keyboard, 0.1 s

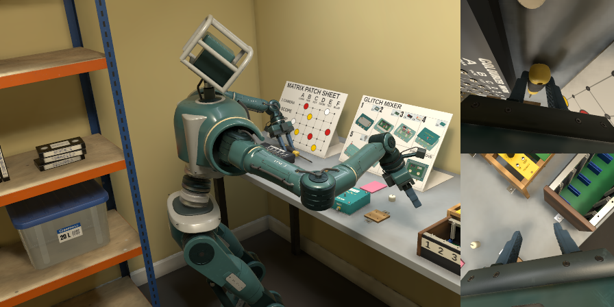R 494 700 1278, 47 88 -2, -4 0 -100, 59. L 196 802 2031, 26 83 -48, 88 0 48, 33. Base. Camera 828, -3 37 93, 100 9 0

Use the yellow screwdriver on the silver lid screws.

L> d1 r18 s1 x33
